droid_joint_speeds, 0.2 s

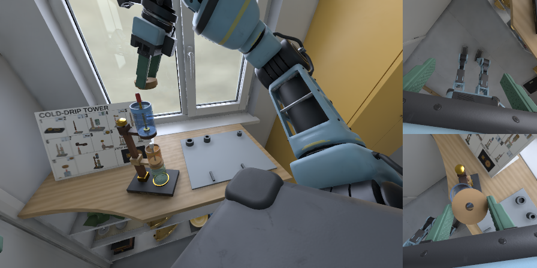R joints 145 49 -80 93 -72 96 14, 514 -243 427, 33 25 -91, 59 -81 0, 56. L joints 130 27 -62 114 -62 115 -84, 350 106 351, 0 0 -100, 0 -100 0, 110. Torso joints 423. Base. Head -48 36. Camera 164 -65 517, 54 -60 -59, -74 -67 0

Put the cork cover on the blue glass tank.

[-0.02, -0.22, 0.00, -0.03, -0.05, -0.07, 0.21, 0.54, 0.00, 0.00, 0.00, 0.00, 0.00, 0.00, 0.01, 0.00, 0.000, 0.000, 0.000, 0.00, 0.00, 0.00]
